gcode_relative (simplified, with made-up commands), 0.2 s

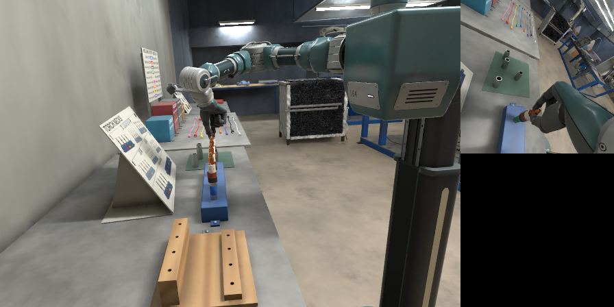R 469 -301 963, -1 -1 -100, -46 -89 2, 2, tips 13 34 124, 16 57 126, 7 45 64, -10 42 57, -22 41 52. Base. Camera 471 667 1180, -6 -96 -29, -100 8 -5

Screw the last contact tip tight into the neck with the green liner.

G91 G1 X-0.3 Y0.7 Z0.3 A0.0 B0.0 C-23.4 S0.1
